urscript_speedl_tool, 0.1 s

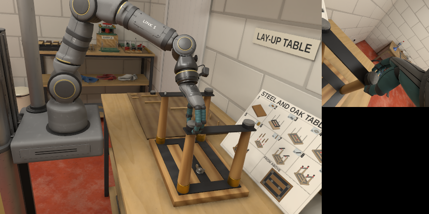R 116 311 602, -1 100 1, 29 1 -96, 41, tips 13 12 105, 20 65 105, 5 66 106. Base. Camera 571, 4 40 92, 100 -9 0

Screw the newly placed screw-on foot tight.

speedl(in_tool([-0.001, -0.008, 0.002, 0.02, -0.03, -1.58]), a=5)
rq_move(125)
set_thumb([0.000, 0.000, 0.000])
set_index([0.000, 0.000, 0.000])
set_middle([0.000, 0.000, 0.000])
set_base([0.000, 0.000, 0.00])
